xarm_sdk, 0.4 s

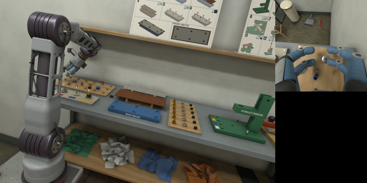R 715 177 45, -8 61 -79, 99 11 -1, 28, tips 18 -22 131, 18 22 130, -18 22 131, -18 -23 131. Base. Camera -172 -417 379, 92 14 -36, 21 -97 15
arm.set_servo_cartesian([714.6, 177.4, 44.8, -179.0, -37.9, 95.5])
arm.set_gripper_position(191)
arm.move_thumb(18.4, -22.3, 130.8)
arm.move_index(18.4, 22.1, 130.4)
arm.move_middle(-18.4, 22.4, 130.8)
arm.move_ring(-18.4, -22.5, 130.8)
base.move(0.0, 0.0, 0.0)

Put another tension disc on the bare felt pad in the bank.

arm.set_servo_cartesian([729.5, 183.6, 39.1, -179.9, -38.3, 95.4])
arm.move_thumb(18.4, -21.8, 130.8)
arm.move_index(18.4, 21.8, 130.4)
arm.move_middle(-18.4, 22.6, 131.0)
arm.move_ring(-18.4, -22.6, 130.8)
base.move(0.1, -0.3, 0.0)
